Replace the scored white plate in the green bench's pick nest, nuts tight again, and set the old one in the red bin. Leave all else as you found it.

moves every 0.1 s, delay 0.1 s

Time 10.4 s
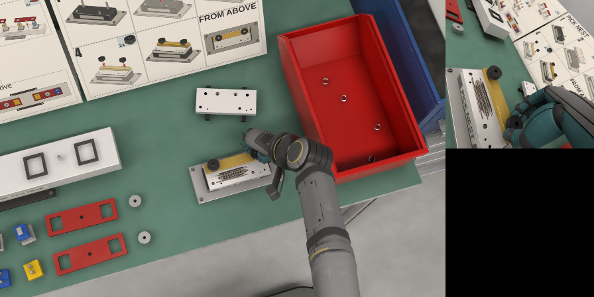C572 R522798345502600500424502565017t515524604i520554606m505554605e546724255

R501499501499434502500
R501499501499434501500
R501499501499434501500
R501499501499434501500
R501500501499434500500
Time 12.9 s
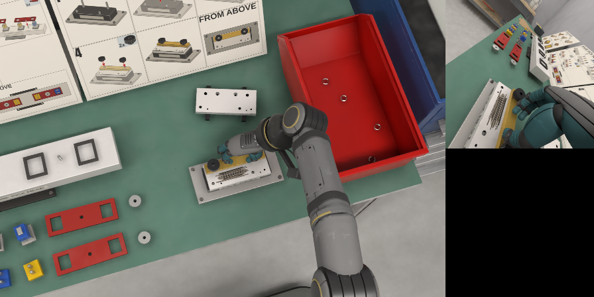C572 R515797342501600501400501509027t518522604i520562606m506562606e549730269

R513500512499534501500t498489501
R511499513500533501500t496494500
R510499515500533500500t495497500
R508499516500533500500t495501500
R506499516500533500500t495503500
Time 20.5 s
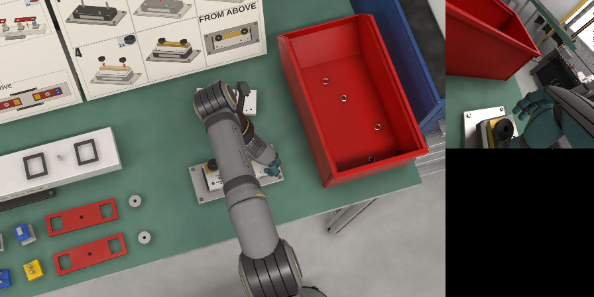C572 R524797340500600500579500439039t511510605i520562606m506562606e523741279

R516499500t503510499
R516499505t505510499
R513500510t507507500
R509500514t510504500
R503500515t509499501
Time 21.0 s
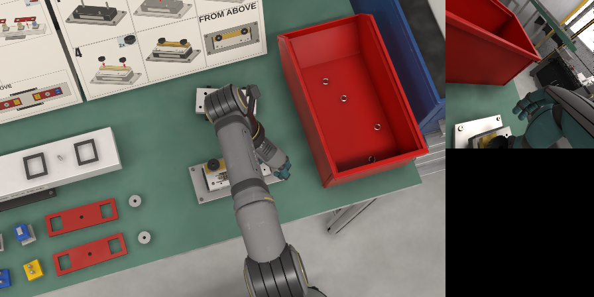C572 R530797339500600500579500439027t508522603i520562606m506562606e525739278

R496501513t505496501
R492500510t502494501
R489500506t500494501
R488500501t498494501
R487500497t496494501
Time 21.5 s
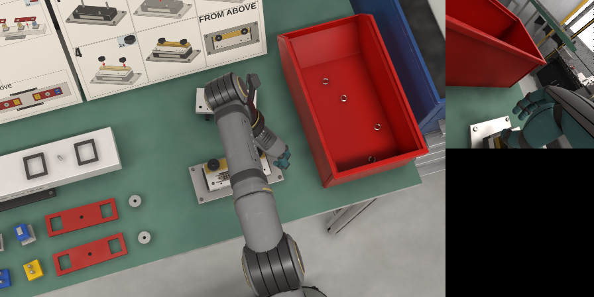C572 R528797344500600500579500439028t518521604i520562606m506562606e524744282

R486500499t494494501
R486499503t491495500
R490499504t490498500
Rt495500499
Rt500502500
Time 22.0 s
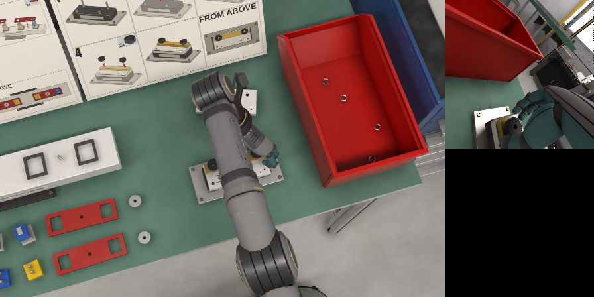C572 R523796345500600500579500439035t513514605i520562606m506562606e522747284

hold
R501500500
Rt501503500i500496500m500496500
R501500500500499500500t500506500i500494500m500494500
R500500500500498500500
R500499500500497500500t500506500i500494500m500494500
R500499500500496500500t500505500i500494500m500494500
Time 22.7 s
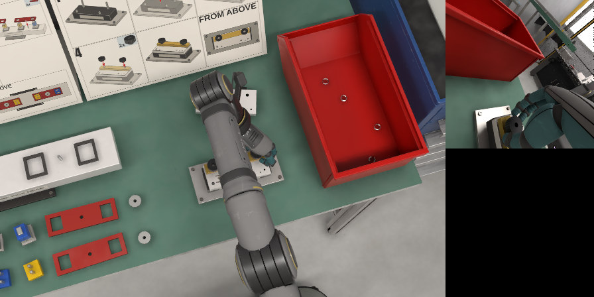C572 R523797345500600500580500440024t513520605i520557606m506557606e522747284

R501500500500494500500t500500499i500494500m500496500
R500500500500489500500t500505498i499497499m500497498
R500500500500472500500t501513496i498495498m499495497
R500500501500454500500t502521494i498493497m499492496e508469469
R500499500500441500500i499491497m499491496
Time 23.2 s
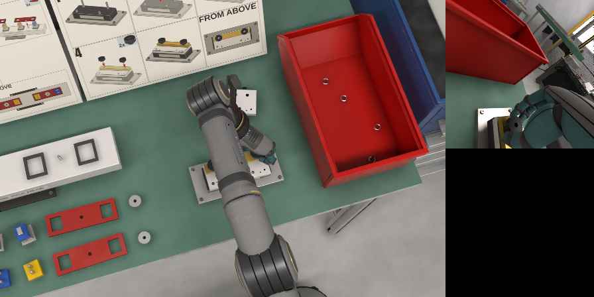C572 R523797345500600500588500453019t513522604i520554606m505555605e522744281

R501498500500437500500t501519494i499491497
R501499500500436500500
R501499500500436500500
R501499500500435500500t500519494
R501499500500435500500
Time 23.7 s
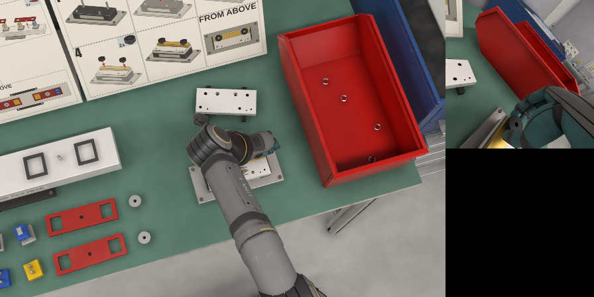C572 R522797345500600500590500544017t514523604i520553605m504554605e531728262

R501499500500437500500
R501499499500439501500
R501499500500445501500
R502499500501452501500
R502499501501457500500
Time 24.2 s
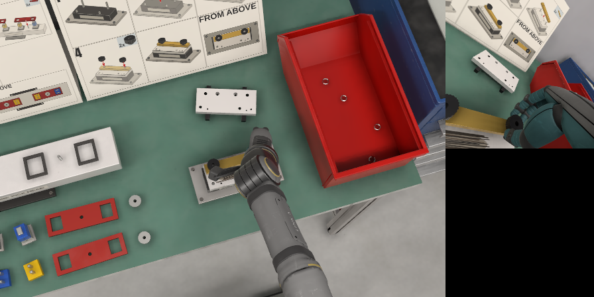C572 R522797345500600498515501599017t513524604i520554605m504555605e542723248

R502499501501458501500t499517495i498489497
R502499501500458501500
R502499502500457501500
R501499502500451501500
R501499502500444501500
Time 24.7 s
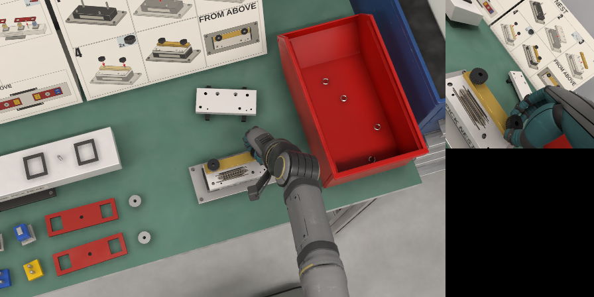C572 R522797345501600500451501587017t513524604i520555606m504555605e544723250

R501499502499438502500
R501499502499436502500
R501499502499435502500
R501499501499435501500
R501500501499435501500
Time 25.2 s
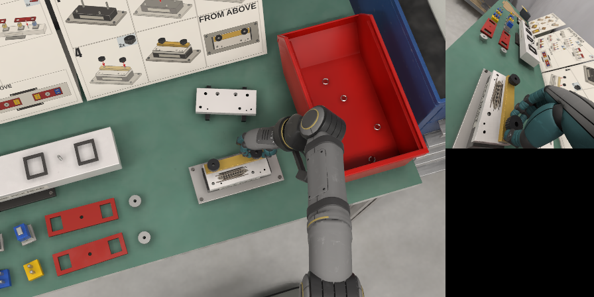C572 R522797345501600500401501513017t513524605i520554606m504554605e544730269

R501500501499435501500
R501499501499435501500
R501499501499437500500
R500498501499454500500t498518494i498490496m501491497
R500496501499475500500e501521515
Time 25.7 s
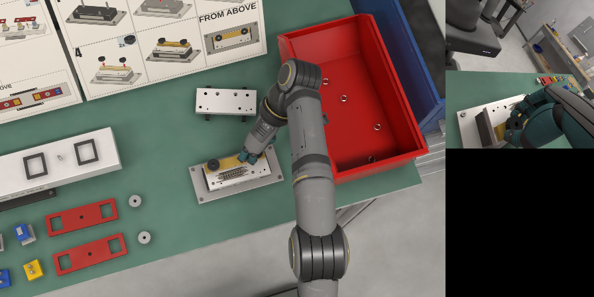C572 R523796345500600501435501424017t513524605i520554606m504554605e542746289

R501495500e507509507
hold
hold
R500496500
hold
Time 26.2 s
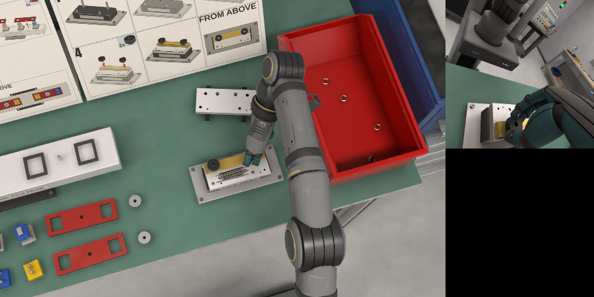C572 R523796345500600500454501411018t511524604i520554605m506555606e543751292

R500499500500500500500
Rt501517494
hold
hold
R500500500500500500500
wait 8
Rt501512497i499493498m500494498
R500497501500502500500t500503500i500498500m500498500
R500495501499510500500t500499500i500501500m500501500
R501495501499530500500t500499500i500501500m500501500
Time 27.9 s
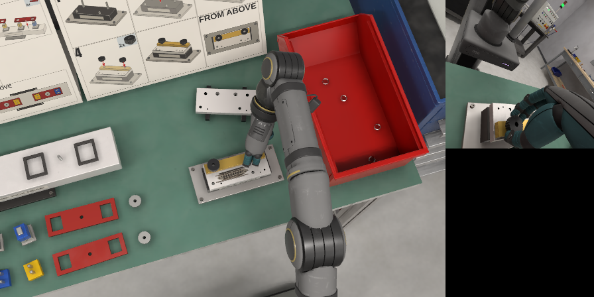C572 R522796345500600501453501412019t512523605i521554605m506555606e543751292

R501497500500549500500t500498499i499502499m500502499
R501498500500562500500t500498499i499502499m500502499
R500499500500566501500t500495500i499505500m500505499
R501500500500567501500t501496500i500505500
R501500500500567501500m500503500
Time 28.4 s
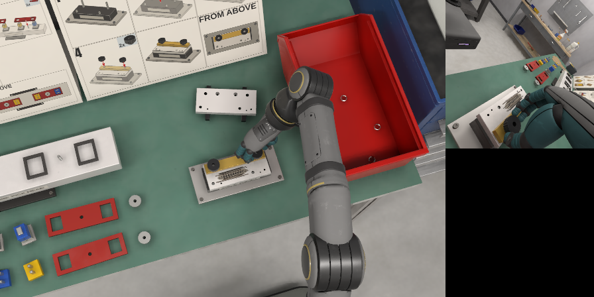C572 R522795345501600500408501462026t511520604i520558605m506559605e548738281

R501500500500567500500i500501500
R501500500501567500500
R501500499501567500500m499499500
R501500499501565500500
R500500499501557500500
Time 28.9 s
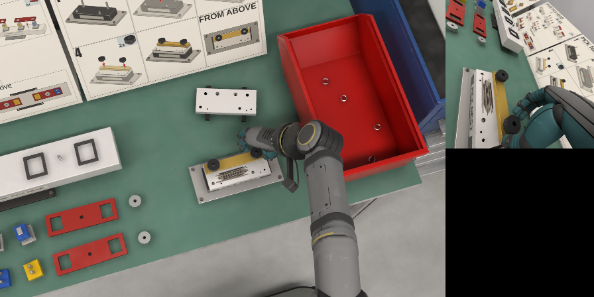C572 R523796345501600499420501560031t512517604i520561605m506562605e546725258

R500499500501549500500
R499499501501544500500
R499499501501543500500
R499500501501543500500
R500500502501544500500
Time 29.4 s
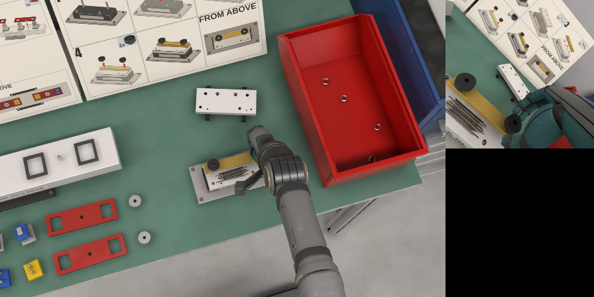C572 R523796345500600499492501600031t512517604i520561605m505561605e543723247

R500500502501551500500
R500499502501559499500
R500499502501565499500
R501500502500567499500
R501501501500568499500
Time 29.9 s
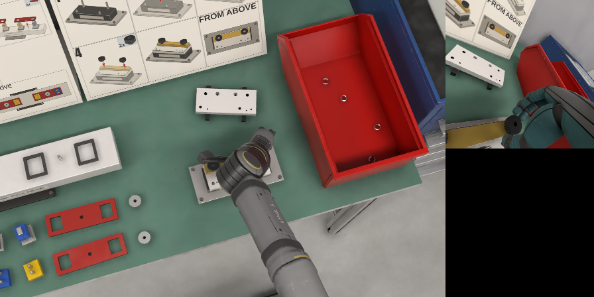C572 R522796345499600500562501579031t512517604i520561605m505561605e539724255

R501501500499568499500
R500501499499567499500
R500501499499563499500
R499501499499544499500
hold
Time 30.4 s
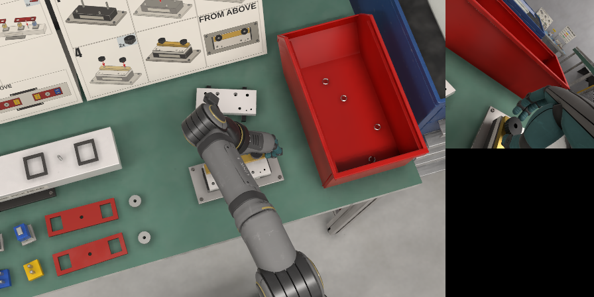C572 R523796345499600501599501488031t512517604i520561605m505561605e529736275

hold
hold
hold
Rt500502500i500498500m500497500
Rt500504500i500496500m500495500
R501500500500498500500i500496500
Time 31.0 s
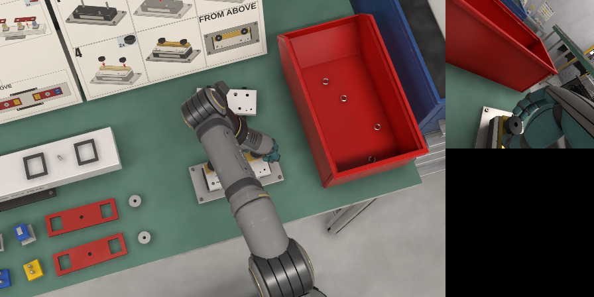C572 R522796345500600500595500470029t512518604i520561605m505560605e527740279

R501500500500497500500t500503500i500496500m500495500
R500500500500496500500t500503500i500496500m500495500
R500500500500495500500t500499500i500496500m500495500
R500500500500489500500i500496500m501500500
R500500501500473501500
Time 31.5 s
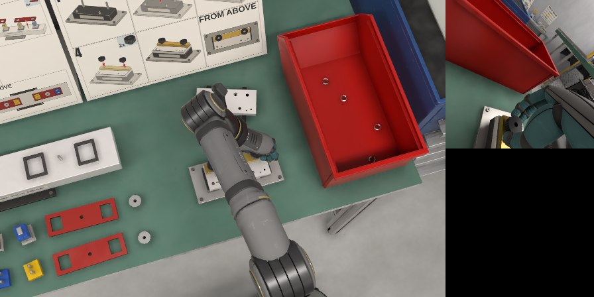C572 R523796345500600500597500475021t513520604i520555605m505555606e527739278

R500500501500455501500t500507499m500496498
R500499500500442500500t501514497i499494498m499492497
R500499499500437500500t502520495i499492497m499489496
R500499499500437500500t501518495i499492497
R501499500500437500500i499491497m500490496
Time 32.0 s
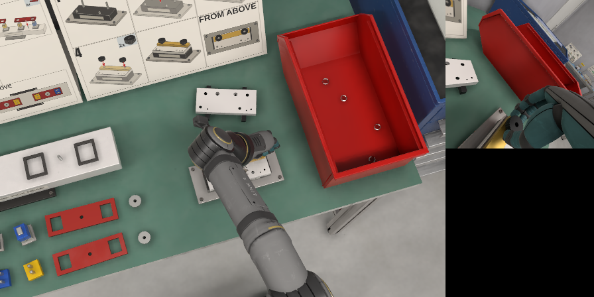C572 R522797345499600499583501556018t514523604i520553605m505554605e535727261

R501499500501437500500
R501499500501438500500
R501499500501444500500t500518494
R501499500500451500500
R502499500500456501500
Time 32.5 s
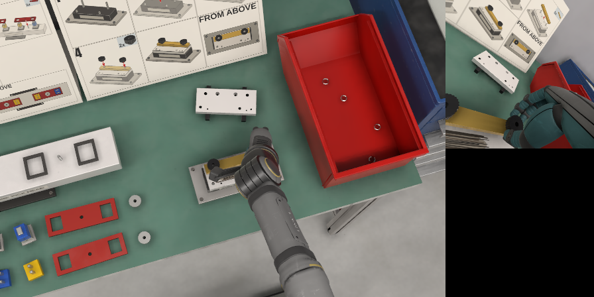C572 R522797345500600499514501599017t514523604i521553605m505554605e542723249

R502499501500458501500
R502499501500459501500
R502499501500458501500t500516495m500489496
R501499501500451501500
R501499501500444501500
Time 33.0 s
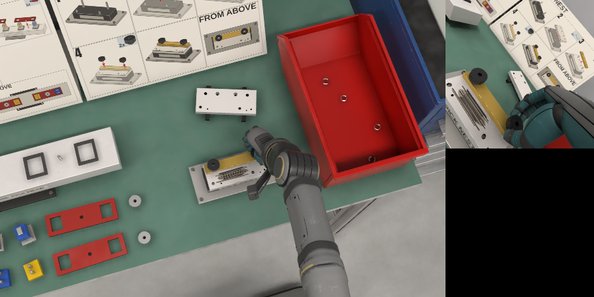C572 R522797345501600499451501587017t513524604i521554605m505555606e544723250

R501499502500438502500
R501499502500436502500
R501500501499436502500
R501499501499440501500
R501498501499458501500
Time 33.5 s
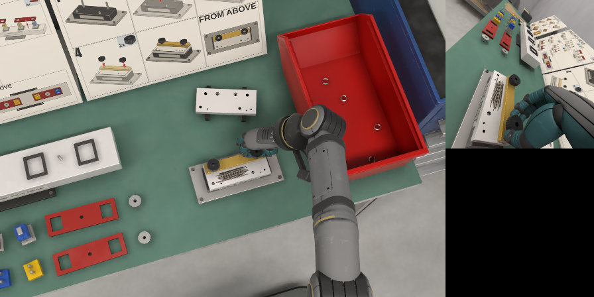C572 R522796345501600501400501503017t513523604i521553605m505554606e547731271

R501495501
hold
Rt500514496i498492498m500490496
Rt499511497i498494498m500491497
hold
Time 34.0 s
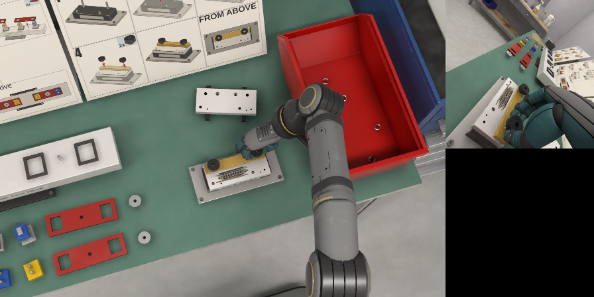C572 R523795345500600500401500484018t513523604i521553605m506554606e548734276

Rt500512497m499492497
R500499500i499495499
R500496500
R500492500500502500500
R501493500500512500500
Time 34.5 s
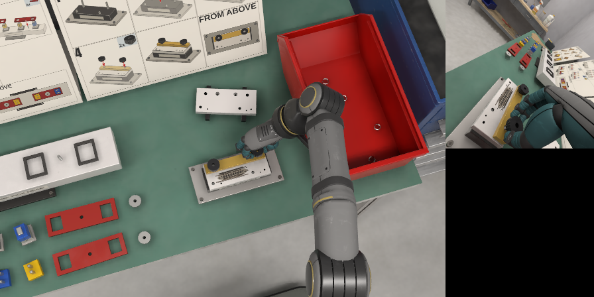C572 R522795345500600500401500485018t512522604i520553605m505554606e548734276

R501495500500524500500
R500497500500536500500
R500497500500544500500
R501497501500549500500t502514496m500492496
R501497501500551500500t502516496i499494498m500491496
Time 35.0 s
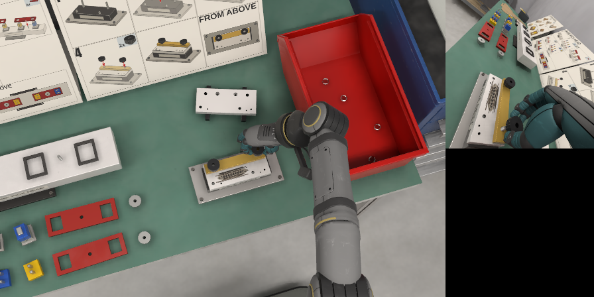C572 R523793345500600500405501530018t512522604i520553605m505554606e547728266

R502497504500551500500t502518495i498493498m500490496
R502498507501550500500t502519494i498492497
R504498511501550500500
R505498515501549500500
R507498520501548500500
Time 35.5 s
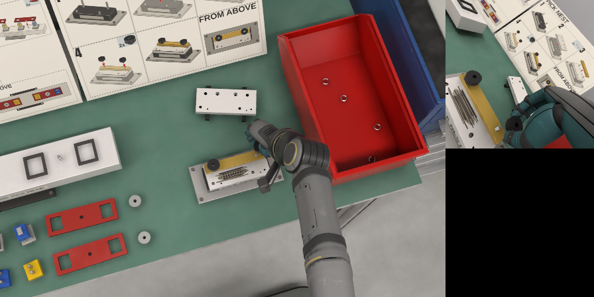C572 R524792348500600499461501592018t512523604i520553605m505554605e544723251

R508499525501547500500
R510500528501546500500
R511502531501546500500
R512510531501544499500
R511520529500541499500
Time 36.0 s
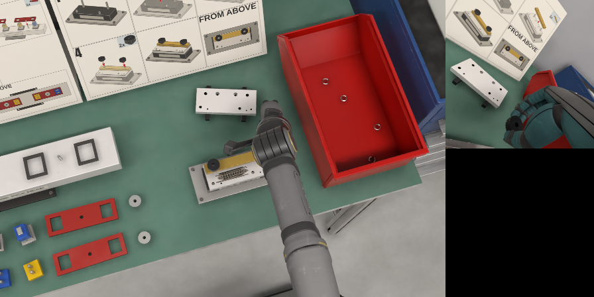C572 R528792359498600499524501597018t512523604i520553605m505554605e541725257

R508534521500529498500
R505544512500517499500
R503543505501507499500
R502535501t501512497i499495499m500492497
R501520500
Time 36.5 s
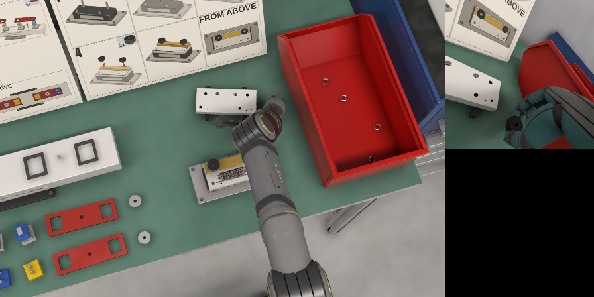C572 R530808366499600500555500584018t512523604i520553605m505554605e533732270

R500509500
hold
hold
hold
Rt500507498i500497499m500496498
R501499500t500501500i500500501m500499500
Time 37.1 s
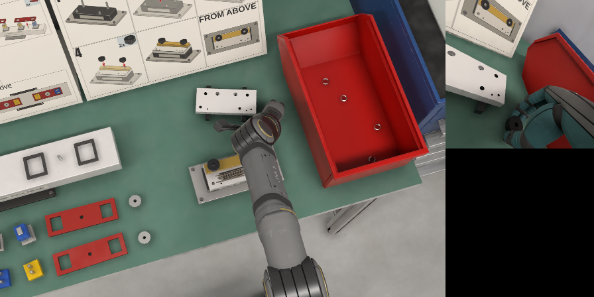C572 R530812366500600500555500584018t512522604i520553605m506554606e532733271

Rt500499500i500501500m500501500
Rt500498500i500502500m500502500
R500499501t500498500i500502500m500502500
Rt500498500i500503500m500503500
R500498500t500493500i500509500m500509500
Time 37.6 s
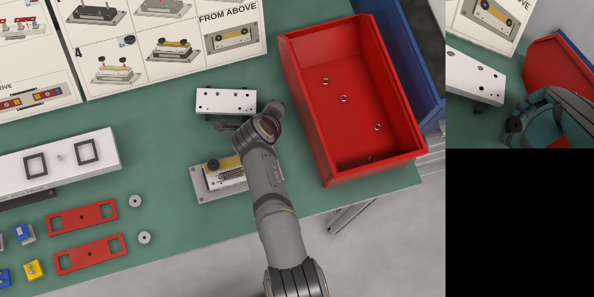C572 R530811366500600500555500584024t512519605i520556606m506556606e532733271

R501494500t500489500i500513500m500513500
R501478500t501492500
R499462499500501500500
R490451491500507500500
R480451482499514500500
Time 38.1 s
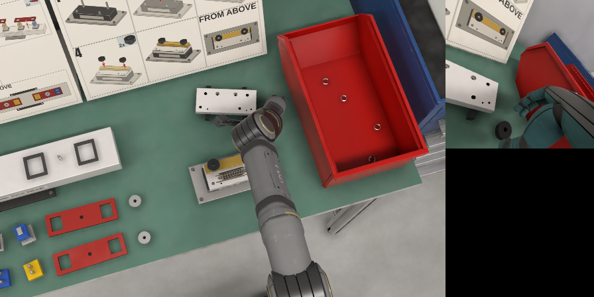C572 R530803365500600500555500583046t513510605i520568606m506569606e533731269

R468465471499522500500
R460480464499527500500
R455492459500530500500
R454496458500532499500
R457498460499535499500
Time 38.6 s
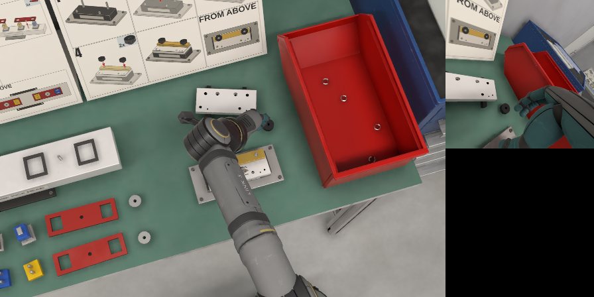C572 R514791351499600501581500558046t513510605i520569606m506569606e529730264

R461499465499539500500
R472500475499544500500
R483500484499546500500
R493501493499543500500
R498501497499536500500
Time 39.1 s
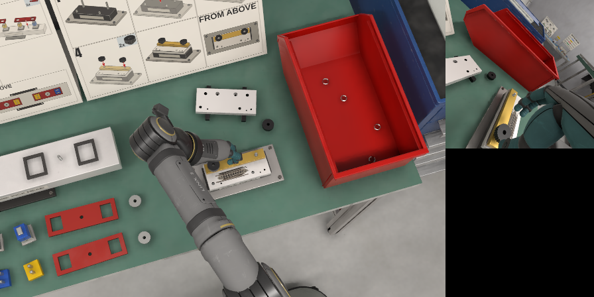C572 R501790339499600501600501500046t513510605i520569606m506569606e517737269

R500501500499523500500
hold
R501500500500503500500
hold
hold
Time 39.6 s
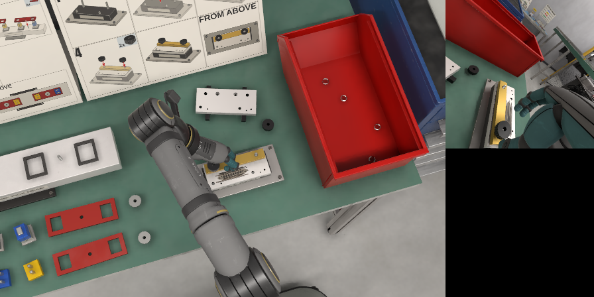C572 R500790339500600500596500473046t513510605i520569606m506569606e514744276

R501509500500508500500t500504500i500497500m500496500
R501517500500515500500t500507500i500495500m500494500
R501521501500516500500i500495499
R501518501500511500500t500505500i500494499m500494499
R501511500t500504500i500494500m500494500
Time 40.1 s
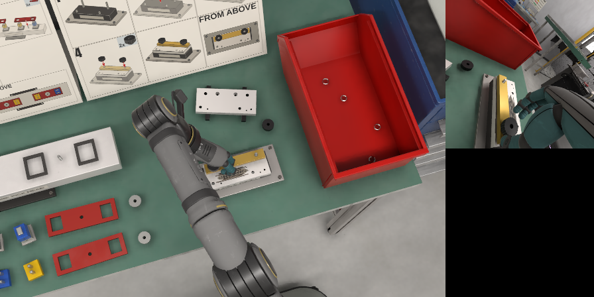C572 R500796339500600500591500459035t513516605i520564605m506564606e513747278

Rt500504500m500494500
Rt500504500i500495500m500495500
Rt500504500i500494500m500494500
Rt500504500i500494500m500494500
Rt499505500i500494500m500494500
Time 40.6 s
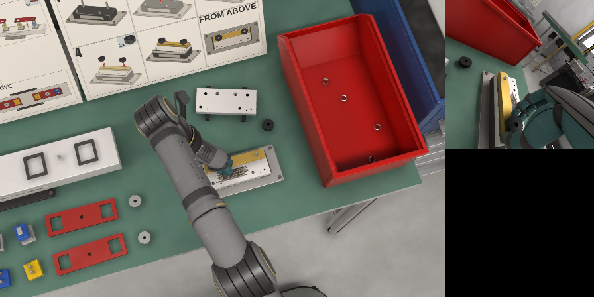C572 R500798339500600500590500457022t513521605i520556606m506556606e513748279

Rt499500500i500494500m500499500
Rt500510497i499495498m499494497
Rt502520493i498491496m499490495
Rt502525491i498489495m499488494
Rt502519494i499491497m500491496
R500499500500496500500
R500499500500478500500
R500499501500456500500
